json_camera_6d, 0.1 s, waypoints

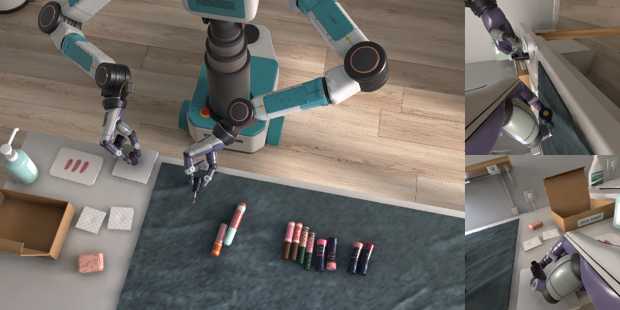R -269 6 1455, 59 76 26, -68 64 -35, 1, tips 16 30 122, 17 60 122, 7 33 70, -8 29 64, -17 31 56. L -93 70 1431, -9 98 17, 99 10 -9, 1, tips 16 -32 122, 17 -62 122, 7 -33 70, -8 -29 64, -17 -31 56. Camera 1326, -3 -46 -89
{"right": {"position": [-0.269, 0.006, 1.455], "rotation": [0.434, -0.035, -0.900, -0.679, 0.644, -0.352], "gripper": 0.001, "thumb": [0.016, 0.030, 0.122], "index": [0.017, 0.060, 0.122], "middle": [0.007, 0.033, 0.070], "ring": [-0.008, 0.029, 0.064], "little": [-0.017, 0.031, 0.056]}, "left": {"position": [-0.093, 0.070, 1.431], "rotation": [0.101, -0.161, 0.982, 0.991, 0.103, -0.085], "gripper": 0.001, "thumb": [0.016, -0.032, 0.122], "index": [0.017, -0.062, 0.122], "middle": [0.007, -0.033, 0.070], "ring": [-0.008, -0.029, 0.064], "little": [-0.017, -0.031, 0.056]}}

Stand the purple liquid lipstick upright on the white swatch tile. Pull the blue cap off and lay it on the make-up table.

{"right": {"position": [-0.269, 0.006, 1.455], "rotation": [0.433, -0.033, -0.901, -0.681, 0.643, -0.351], "gripper": 0.000, "thumb": [0.018, 0.049, 0.115], "index": [0.019, 0.043, 0.117], "middle": [0.007, 0.032, 0.070], "ring": [-0.008, 0.029, 0.063], "little": [-0.017, 0.031, 0.057]}, "left": {"position": [-0.093, 0.073, 1.438], "rotation": [0.101, -0.162, 0.982, 0.991, 0.103, -0.085], "gripper": 0.001, "thumb": [0.018, -0.050, 0.116], "index": [0.019, -0.045, 0.117], "middle": [0.007, -0.032, 0.071], "ring": [-0.008, -0.029, 0.064], "little": [-0.016, -0.031, 0.057]}}
